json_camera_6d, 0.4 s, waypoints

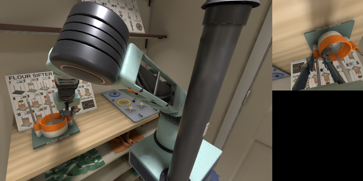R -363 132 674, -35 62 70, -78 22 -59, 30. Base. Camera 499, 6 -91 -40
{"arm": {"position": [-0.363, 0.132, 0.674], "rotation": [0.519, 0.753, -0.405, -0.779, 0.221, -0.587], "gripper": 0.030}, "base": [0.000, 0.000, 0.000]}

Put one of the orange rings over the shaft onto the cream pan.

{"arm": {"position": [-0.363, 0.132, 0.674], "rotation": [0.518, 0.754, -0.404, -0.778, 0.220, -0.588], "gripper": 0.043}, "base": [0.000, 0.000, 0.000]}
